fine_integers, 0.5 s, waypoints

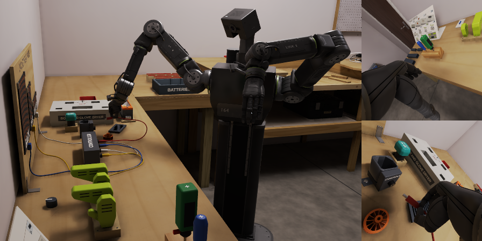R 91 -602 85, 1 -1 -100, -65 -76 0, 0, tips 15 31 90, 16 44 92, 6 38 52, -9 35 47, -18 35 43. L 542 52 303, 0 0 -100, -100 0 0, 81, tips 13 10 103, 18 -89 104, 3 -90 105, -11 -90 102, -24 -88 86. Base. Camera 1647 107 628, -93 -22 -31, -25 97 3
9101,-60173,8546,29444,-10904,181,0,1498,3092,9014,1585,4394,9156,563,3791,5239,-879,3527,4713,-1837,3531,4307,54191,5171,30264,22223,-22200,-43,8060,1265,1034,10330,1774,-8906,10425,333,-8956,10524,-1054,-9010,10210,-2363,-8790,8572,0,0,0

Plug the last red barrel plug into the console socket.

9521,-62146,3954,27222,-15493,211,0,1563,3546,8752,1686,3881,8849,561,3743,5307,-895,3540,4686,-1804,3537,4315,54215,5164,30250,22223,-22199,-32,8060,1265,1034,10330,1774,-8906,10425,333,-8956,10524,-1054,-9010,10210,-2363,-8790,8572,-3,-18,0
